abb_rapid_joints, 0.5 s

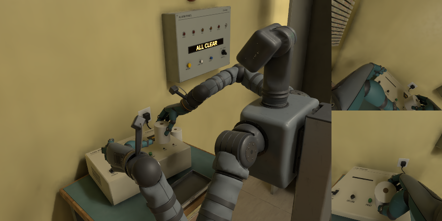R joints 105 17 -93 112 -124 77 -51, 457 88 212, 16 50 -85, 95 -30 0, 56, tips 16 16 124, 22 87 125, 3 86 125, -12 77 121, -27 80 110. L joints -11 42 79 128 98 -88 67, 313 348 321, 55 -79 -28, -81 -58 4, 96, tips 15 12 123, 21 -106 124, 4 -106 125, -13 -107 122, -28 -104 102. Torso joints 739. Camera -258 718 696, 68 -62 -39, -69 -71 -8
T_ROB_R: MoveAbsJ [104.8,17.4,-93.4,111.8,-123.6,77.1,-51.1], vmax, fine, tool0;
T_ROB_R: g_MoveTo 55.5;
T_ROB_R: Set_thumb [16.0,15.7,124.5];
T_ROB_R: Set_index [22.1,86.6,125.2];
T_ROB_R: Set_middle [3.4,85.8,125.3];
T_ROB_R: Set_ring [-12.3,77.2,121.4];
T_ROB_R: Set_little [-27.3,80.2,109.6];
T_ROB_L: MoveAbsJ [-10.5,41.8,78.8,127.9,98.5,-88.3,67.0], vmax, fine, tool0;
T_ROB_L: g_MoveTo 96.0;
T_ROB_L: Set_thumb [15.0,12.0,123.1];
T_ROB_L: Set_index [21.1,-105.6,124.2];
T_ROB_L: Set_middle [4.0,-106.2,125.3];
T_ROB_L: Set_ring [-12.6,-106.9,121.5];
T_ROB_L: Set_little [-28.1,-104.4,102.2];
Set_torso [738.9];

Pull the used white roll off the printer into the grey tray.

T_ROB_R: MoveAbsJ [102.9,9.5,-95.6,126.1,-129.6,81.2,-39.2], vmax, fine, tool0;
T_ROB_R: g_MoveTo 40.9;
T_ROB_R: Set_thumb [20.0,67.7,102.5];
T_ROB_R: Set_index [20.1,50.6,118.2];
T_ROB_R: Set_middle [4.4,66.0,121.1];
T_ROB_R: Set_ring [-11.3,73.2,121.4];
T_ROB_R: Set_little [-27.2,80.1,109.6];
T_ROB_L: MoveAbsJ [-10.6,41.6,78.6,128.0,98.3,-88.2,66.9], vmax, fine, tool0;
Set_torso [740.0];
